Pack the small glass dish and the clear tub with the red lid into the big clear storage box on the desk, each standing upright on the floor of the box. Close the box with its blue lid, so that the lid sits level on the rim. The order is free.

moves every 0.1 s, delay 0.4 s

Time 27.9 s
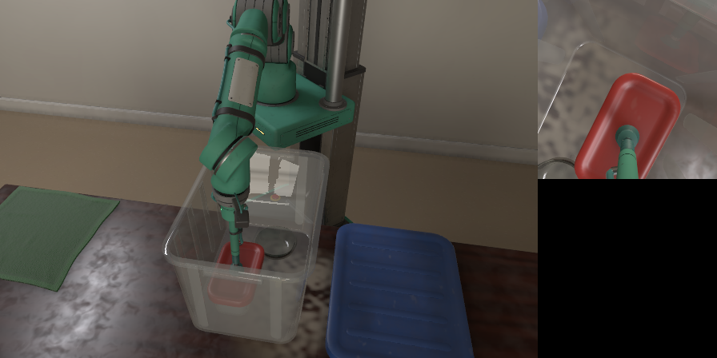C538 R484689414500600500409500458000e496585505

hold
R499503500500500500530
hold
hold
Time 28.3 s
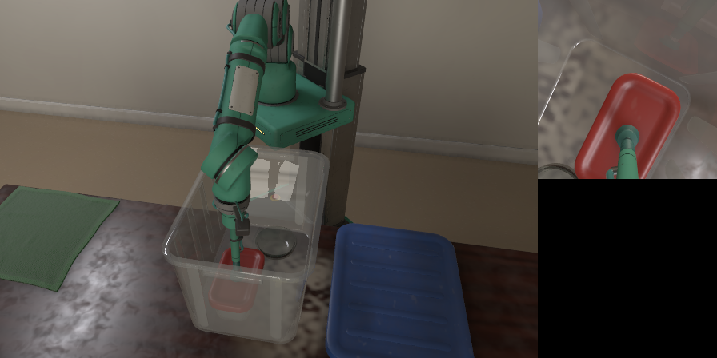C538 R484693414500600500409500458000e496586505

hold
hold
hold
hold
hold
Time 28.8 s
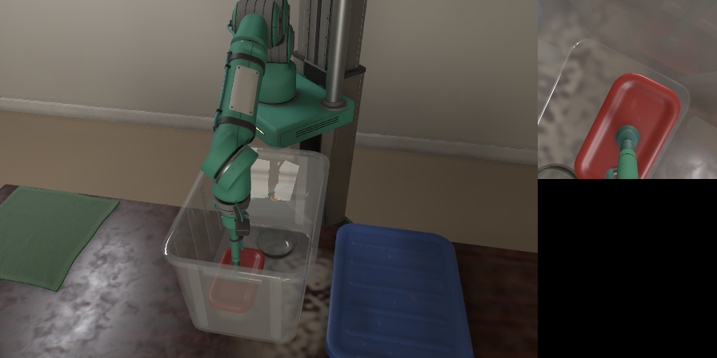C538 R484694414500600500409500458040e496587505

R501487502499500500500
R503474502497500500500
R507464502493500501500
R509463502490500501500
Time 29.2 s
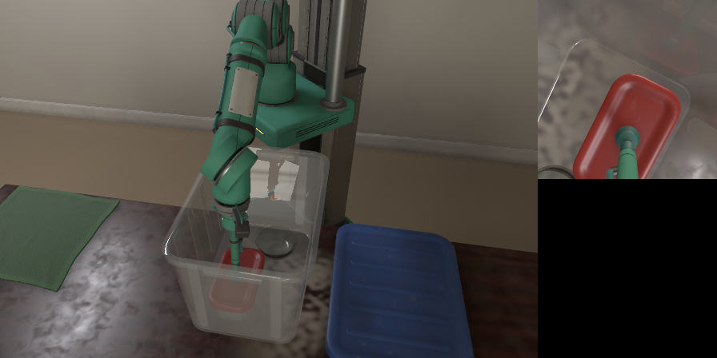C538 R484694414500600500409500458040e496587505

R511462503489499501500
R512464503488498501500
R513465502487498501500
R513464503487498501500
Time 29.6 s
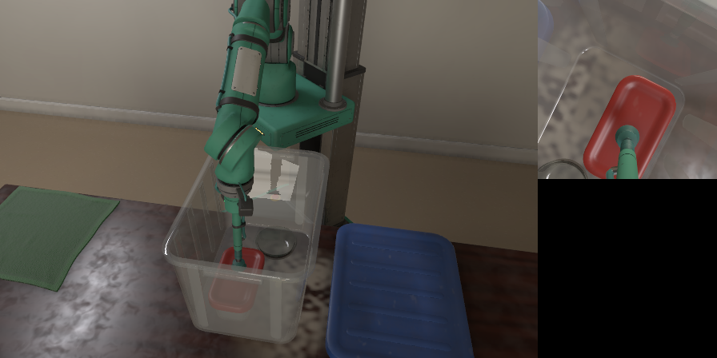C538 R486683414499600492409496458040e497578509

R515463503486498501500
R518462503485497500500
R521460504485497500500
R524458505485497500500
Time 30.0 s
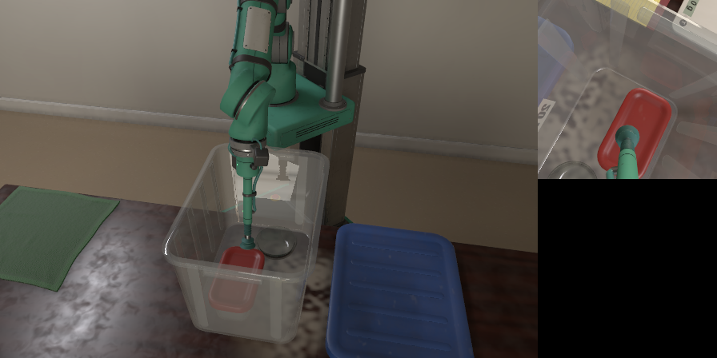C538 R492668415498596473410486458040e500563524

R531459505486496499500
R537463506488495499500
R543471507494495498500
R547478507498495497500
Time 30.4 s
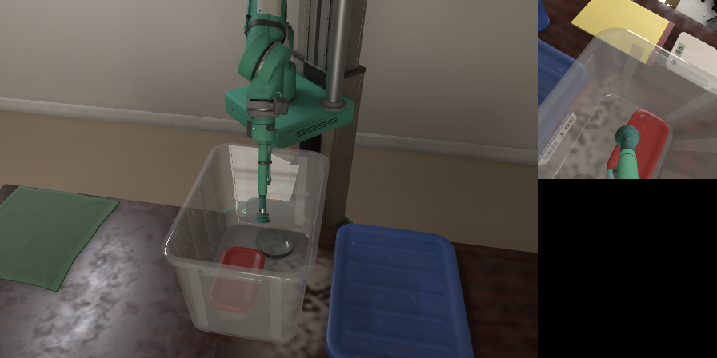C538 R500651416498588452412476459040e504551540

R550489506500494497500
R551498507501494497500
R549510508501494497500
R546519508500494498500
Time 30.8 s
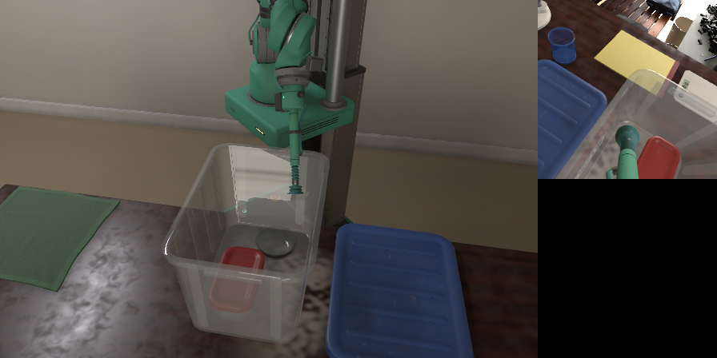C538 R517637418503580440415471457040e508544554

R542529507500494498500
R538534506500495498500
R533540505500495499500
R529542504500495499500
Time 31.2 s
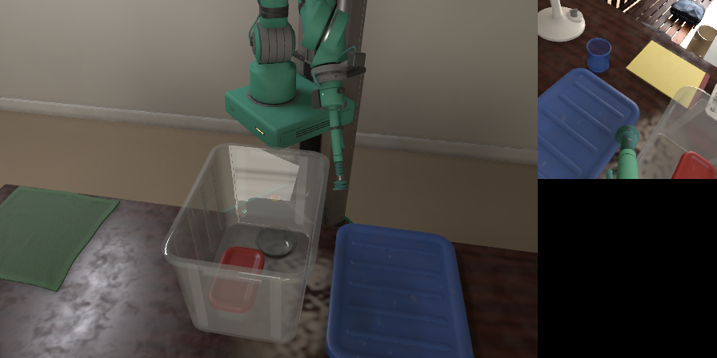C538 R539639421511580442418474449040e513544555

R525545504500496499500
R523546505500496499500
R522547505499495500500
R521546504499496500500
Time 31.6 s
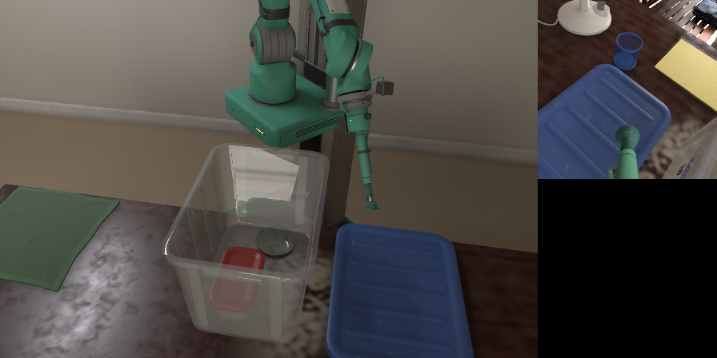C538 R556655423516581443422475443040e518549550

R520543503499497499500
R518538503500497499500
R514531504
R511521502499498500500
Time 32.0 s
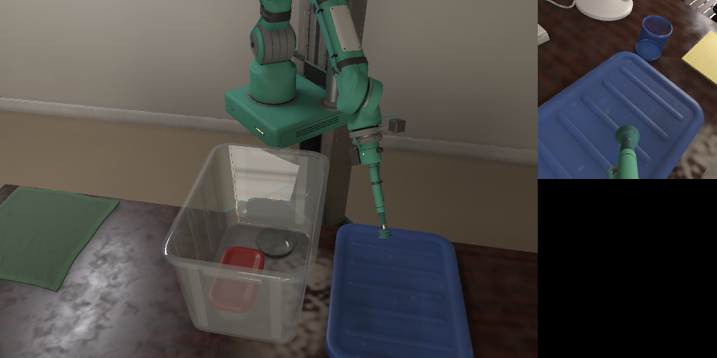C538 R566676424520581444425475438040e524556541

R505510502
R501502501500500499500
hold
hold
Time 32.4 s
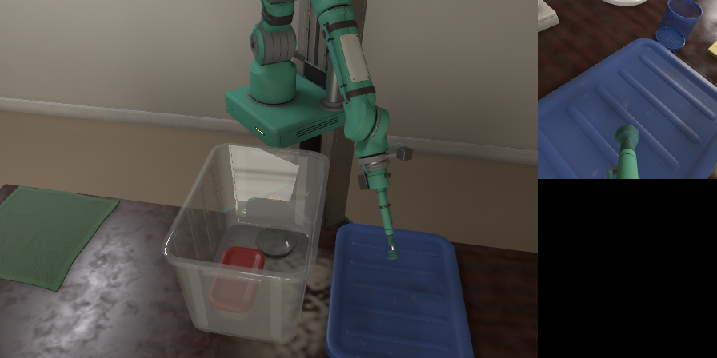C538 R573692425522581445427476436040e529565534

hold
hold
hold
R500498501
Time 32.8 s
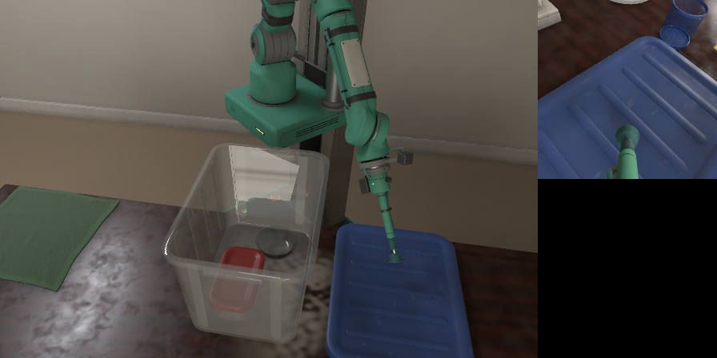C538 R574694425523580445428476435040e530567533

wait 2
R500499500501500501500
R500503498507500503500
R501507497513500506500
R501508496516500507500
R501508497517500507500
R500507498517500507500
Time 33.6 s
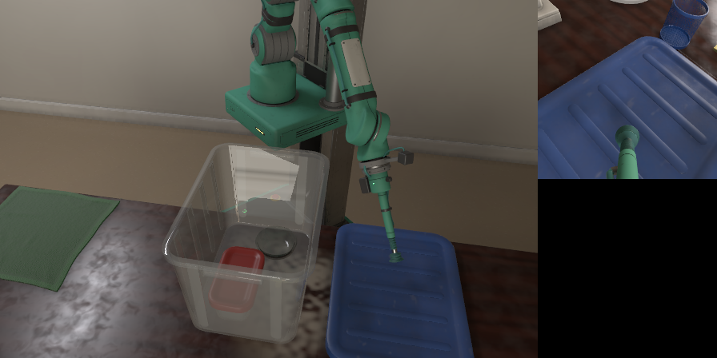C538 R574693425522581445428476435040e530567533

R500507499516500507460
R500506500515500506500
R500507500515500506500
R500508500514500506500
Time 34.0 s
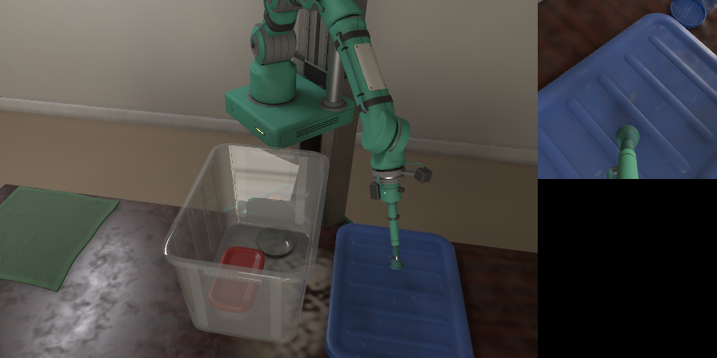C538 R575697423514593465430484431040e534572524

R500511500512500505500
R500511501508500503500
R499509501
R499505501
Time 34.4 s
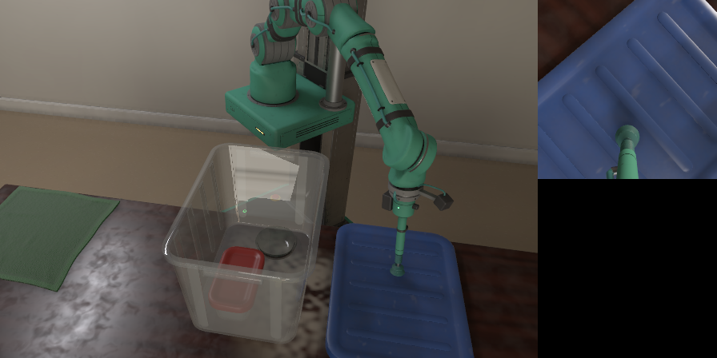C538 R575700422505599488431494428040e538584513

hold
hold
R500492501
R500481501
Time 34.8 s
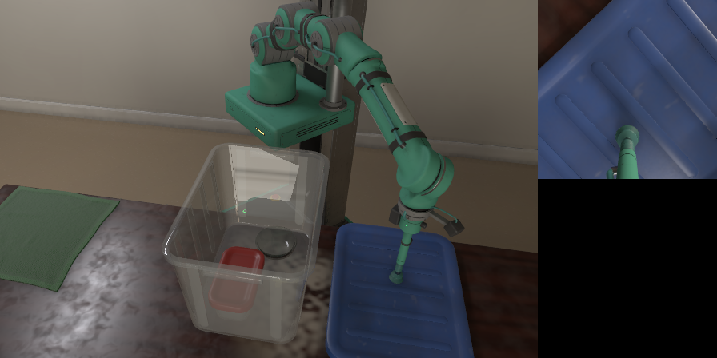C538 R575705422500600500431500428000e541597506

R500466499
R499458500
R499449499
R499446500
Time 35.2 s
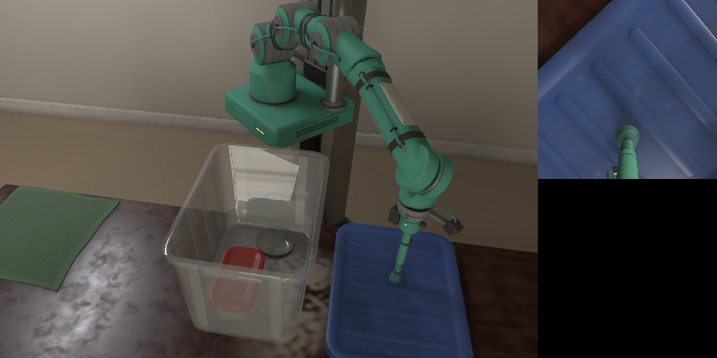C538 R575705422500600500431500428000e541596506

R500443500
R500443500
R500443500
R499444500
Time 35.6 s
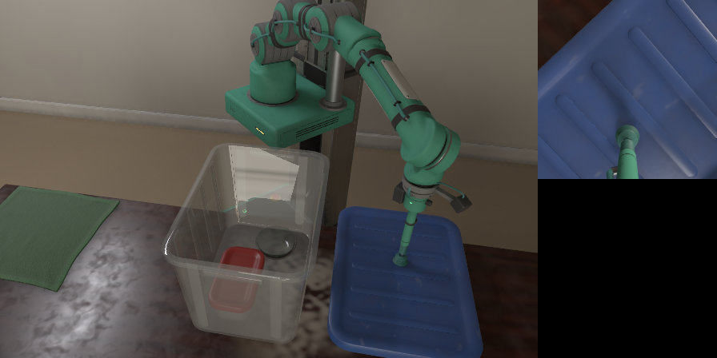C538 R575688422500600500431500428000e540588509

R497444501499500500500
R494444501
R485447503
R474453505
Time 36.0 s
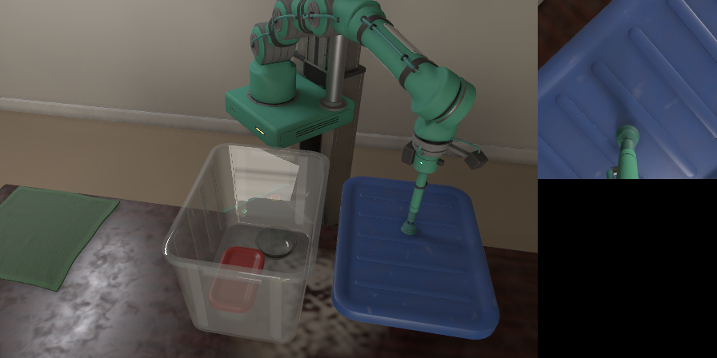C538 R575664422500600500431500428000e539581511

R462462507500500501500
R454471509
R449482510499500502500
R446490510
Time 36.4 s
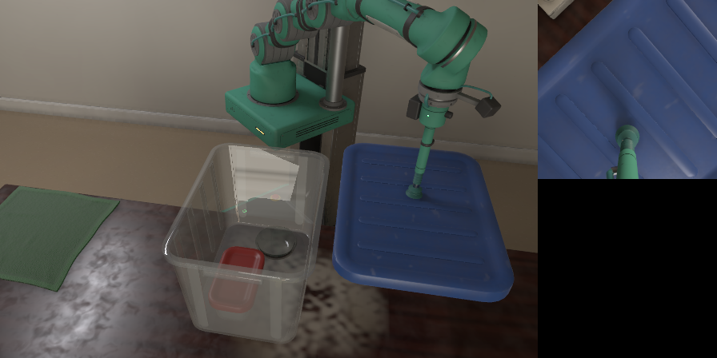C538 R572640423500600499431499428000e537577513

R445496510500500502500
R445499510500500502500
R445501511
R446501511499500502500
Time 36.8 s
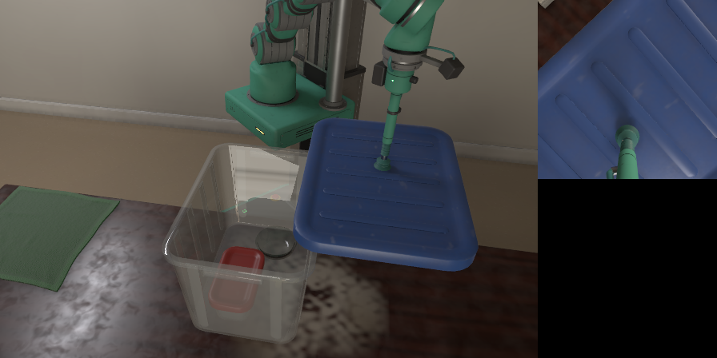C538 R554627427499600498431498428000e527564520

R446505510
R448508509499500502500
R454513508
R462515507
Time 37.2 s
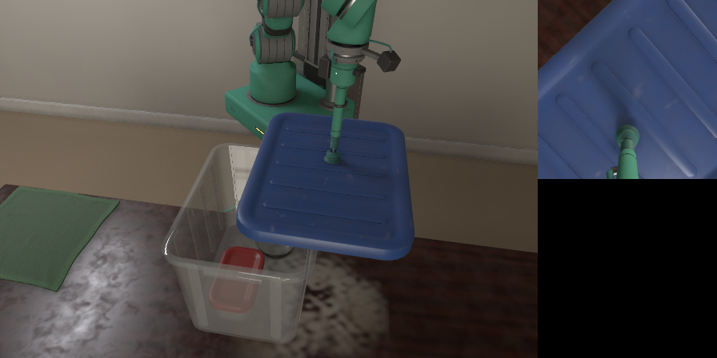C538 R530627432497600498431497427000e516554528

R471514505500500501500
R479511504
R488506502
hold
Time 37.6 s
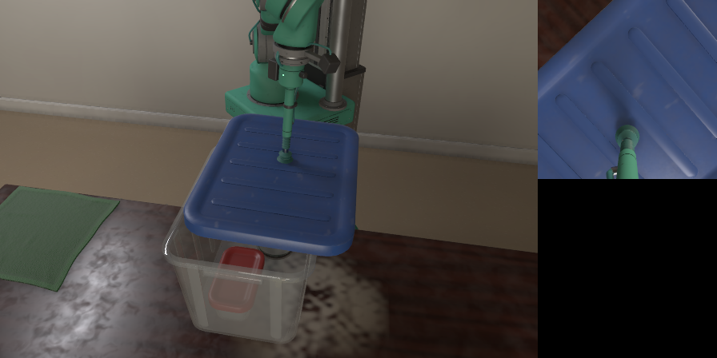C538 R508631436496600497432495427000e508549535

R499499500
hold
hold
hold
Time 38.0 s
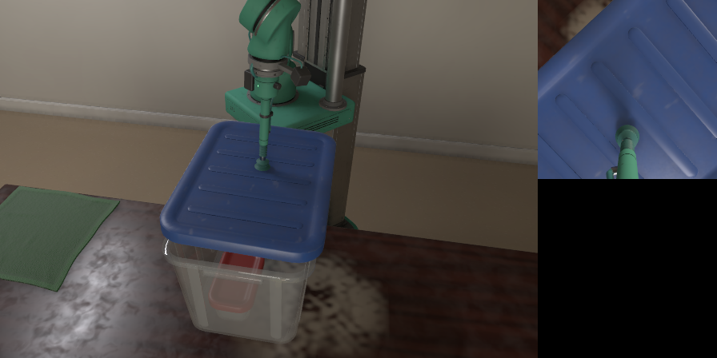C538 R498636438495600497432494427000e505548536

hold
R499500499
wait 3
R500506500
R500514500
